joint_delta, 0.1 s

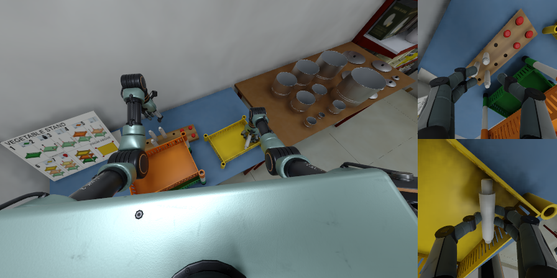R joints 26 7 47 4 -80 114, 500 -313 44, -13 -4 -99, -46 -88 10, 17, tips 0 -17 144, 12 18 146, -12 17 146. L joints 33 0 73 0 -106 58, 585 235 241, 0 0 -100, -54 -84 0, 36, tips 0 27 145, 12 -26 146, -12 -26 147. Torso joints 863. Base. Camera 118 -7 864, 45 -5 -89, -11 -99 0

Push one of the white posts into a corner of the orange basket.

R469505610506421505485t500528485i500475489m500476490 L500500500500500500501t500500500i500500500m500500500 B500500500
